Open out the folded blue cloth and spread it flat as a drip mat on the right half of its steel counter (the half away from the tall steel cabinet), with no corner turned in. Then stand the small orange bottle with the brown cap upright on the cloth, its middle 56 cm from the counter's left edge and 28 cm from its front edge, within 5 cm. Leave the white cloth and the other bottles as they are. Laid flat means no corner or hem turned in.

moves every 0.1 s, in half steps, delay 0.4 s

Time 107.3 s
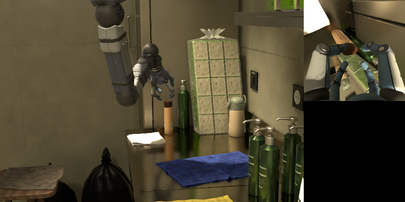C510 R514583752525584548571450550062t500461647i538500647m500538647r461500646e474571675

R493506477503518510500
R496504485503514506500
hold
hold
R502504502
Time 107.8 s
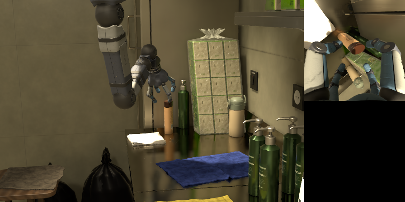C510 R512584746525585547584457533083t500450647i549500647m500550647r451500646e471572670

R507524513
R513546524
R517556530
R517556530
R515548526500500500500
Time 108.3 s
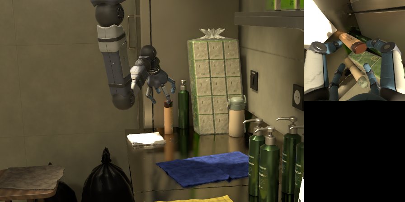C510 R512586745525585547586458529083t500450647i550500647m500550647r451500646e471573668

R512540519
R510534517
R508528515
R507516509
R502506502
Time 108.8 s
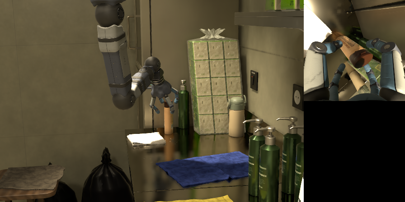C510 R516600752525585546586459529083t500450647i550500647m500550647r451500646e471573669

hold
hold
hold
hold
hold
R498500500
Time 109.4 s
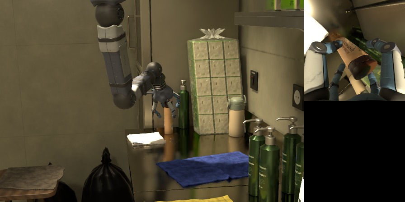C510 R517605755525585546586459529083t500450647i550500647m500550647r451500646e471572670

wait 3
Rt500504500i497500500m500496500r503500500
Rt500505500i495500500m500495500r505500500
Rt500505500m500495500
Rt500505500i495500500m500495500r505500500
Rt500506500i495500500m500494500r505500500
Rt500506500i495500500m500494500r505500500
Rt500506500i495500500m500494500r505500500
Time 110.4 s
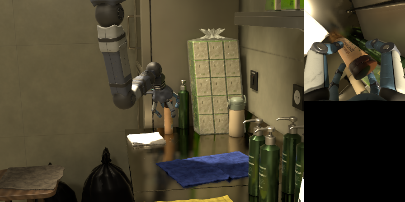C510 R517605755525585547586459529077t500454647i547500647m500547647r453500647e471572670

Rt500506500i495500500m500494500r505500500
Rt500506500i495500500m500494500r505500500
Rt500506500i495500500m500494500r505500500
Rt500506500i495500500m500494500r505500500
Rt500506500i495500500m500494500r505500500
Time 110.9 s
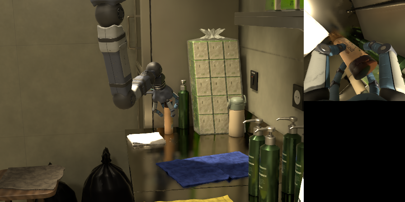C510 R517605755525585547586459529061t500462647i540500647m500539647r460500647e471572670

Rt500501499i495500500m500494499r505500500
Rt500500499i495500500m500499499r505500500
Ri498500500r499500500
Rt500510497i490501497m500488496r510500497
Rt500517494i480500492m500476491r521500492
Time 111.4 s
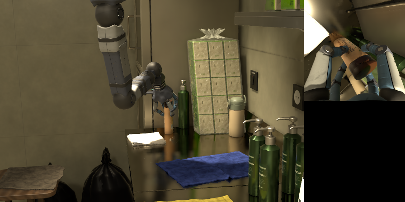C510 R517605755525585546586459529047t500469647i533500647m500532648r467500647e471572670

Rt500522491i472500487m500469486r529500487
Ri474501487r528499487
Rr527498487
Ri475503488r527497487
hold
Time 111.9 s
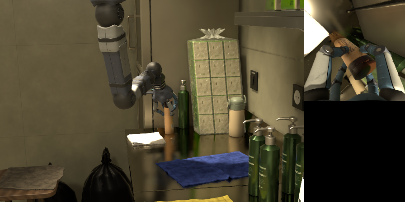C510 R517605755525585546586459529043t500471646i530499646m500530647r469501646e471572670

hold
R500480496
R501458490500502500500
R506450481502506500500
R514454465500510500500i476504489m503472487r527496487
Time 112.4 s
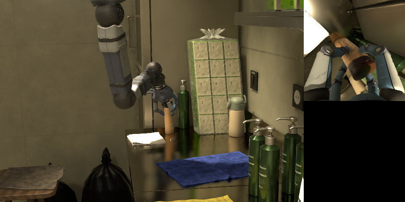C510 R517605755525585547586459529041t500472646i529499646m499530646r470501646e471572670

R525468438500516502500
R537484418502522502500
R541494406502526502500
R543496406500528500500
R543496406498528500500
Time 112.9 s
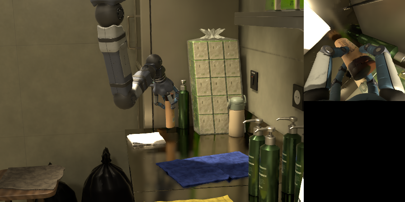C510 R519595749528585545588459524041t500472646i529499646m499530646r470501646e472572669

R543496404498528500500
R543494406498528498500
R543494406498528498500i476505488r527495486
R539496404498530498500
R535498403498532498500
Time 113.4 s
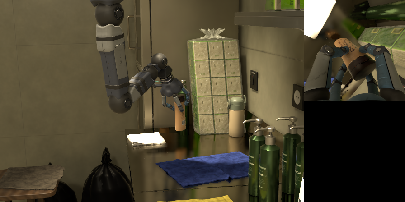C510 R530593723536585538592460502041t500472646i529499646m499530646r470501646e468574659

R527498400498532500500
R523498398500532500500
R516500397500534500500
R510502396498536500500m504472487r527494487
R508502396498536500500
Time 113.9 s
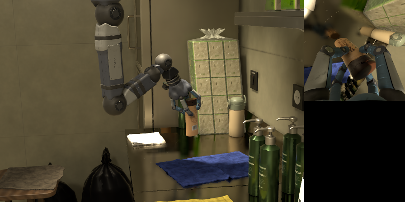C510 R541592697546585526588459477041t500472646i529499646m499530646r470501646e463575653

R510502396498534498500
R510502396498534500500
R507504400498534500500
R507514418498528500500
R503526440498520500500
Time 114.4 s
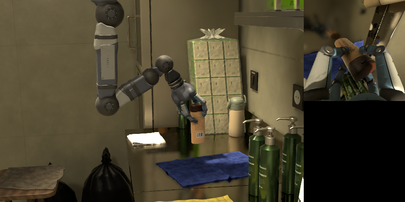C510 R544592669551585511577460451041t500472646i529499646m499530646r470501646e457574651

R502534462498514500500
R500536478498508500500i476506488m505472487r528494486
R499522490
hold
hold
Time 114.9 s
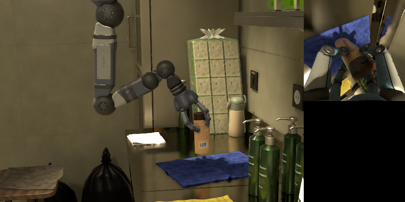C510 R545596647552585497563459434041t500472646i529499646m499530646r470501646e454574653

hold
R500502500
R500506500
R500508500
R502510500
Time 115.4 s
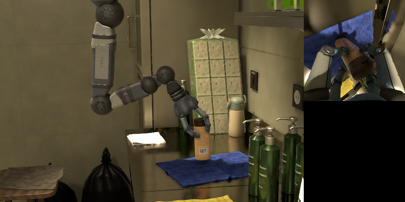C510 R545601645552585496561459433041t500472646i529499646m499530646r470501646e451574653

R502510500t499519492m506472487r528493486
R500510500500502500500
R498510500
R500508500
R500510500
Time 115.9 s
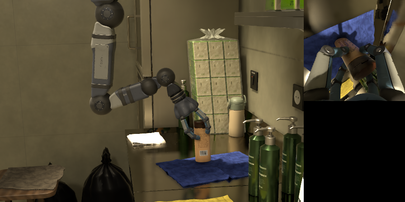C510 R546603645552585496561459433042t500472646i529499646m499530646r470501646e451574653

R500498500
hold
hold
hold
hold
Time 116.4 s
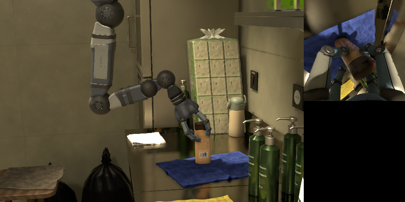C510 R546604645553585495561459432042t500472646i529500646m500530646r470501646e450574654

hold
R500502500t499515494i481503492m503479491r521494490
Rt500505499i493502498m502492498r508498498
R498500500t500499500i501500500m500500501r500500501
Rm500501500r499500500
Rt500499499
Ri500501500m500500499r500499499
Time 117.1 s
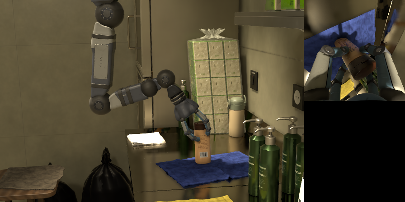C510 R546604645552585495561459432042t500472646i529499646m500530646r470501646e450574654

Rt500497500i502501500m501502500r498499500
Rt500492500i507501500m501506499r493499500
Rt500488500i513501500m501511499r489498500
Rt500488500i513500500m500512499r488499500
Rt500489500i512500500m500512500r488500500
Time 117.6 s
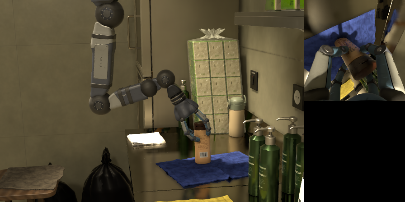C510 R545604645552585495561459432046t500469646i531499646m499532647r467501646e450574654

Rt500490500i511500500m500511500r489500500
Rt500489500i511500500m500511500r488500500
Rr492500500
Rr496500500
hold
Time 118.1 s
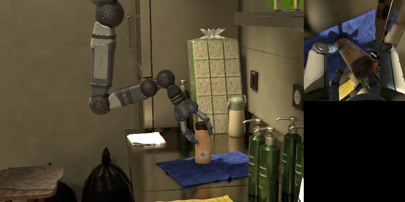C510 R545604645552585495561459432073t500455646i545500646m500545646r455500647e450574654

hold
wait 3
R500496500
R502476500
R502456500
R504446500500500502500
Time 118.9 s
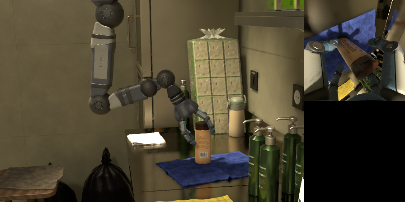C510 R545604645552585495561459432094t500444646i555500646m500555646r445500647e450574654

R502446500
R504446502500498502500
R503448508502496502500
R509454531502490500500
R510464555500482500500
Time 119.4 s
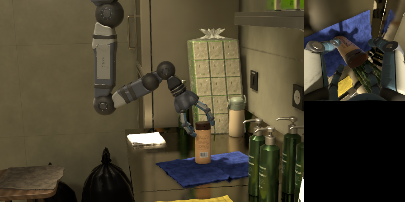C510 R546595645552585495561459432094t500444646i555500646m500555646r445500647e454574653

R512480576500476500500
R515490586502472500500
R512496592502470500500
R512496592500470498500
R512496592500470498500
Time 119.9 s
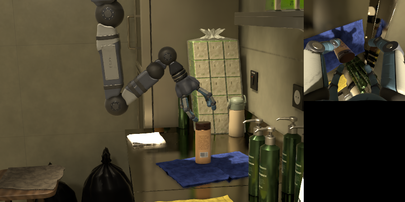C510 R548583654552585501568459438095t500444646i555500646m500555646r445500647e465575652

R513496586500472498500
R508498555502482498500
R502500520502494500500
hold
hold
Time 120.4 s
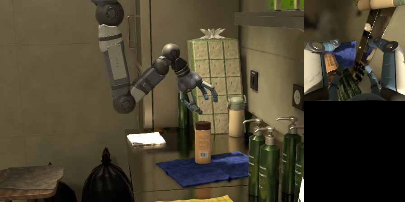C510 R551581679550585514581459459095t500444646i555500646m500555646r445500647e472574655

R500500498
hold
hold
hold
hold
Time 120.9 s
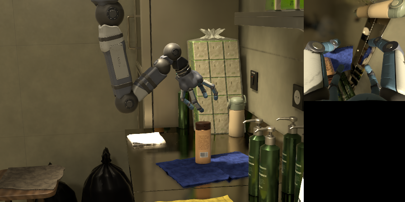C510 R552581684550585517583459463095t500444646i555500646m500555646r445500647e474574657

hold
hold
hold
hold
hold
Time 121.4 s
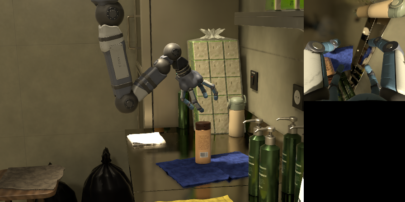C510 R552581684550585517583459463095t500444646i555500646m500555646r445500647e474574657

hold
hold
hold
hold
hold
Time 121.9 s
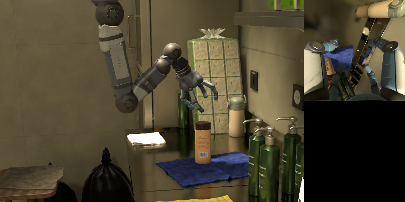C510 R552581684550585517583459463095t500444646i555500646m500555646r445500647e474574657

done
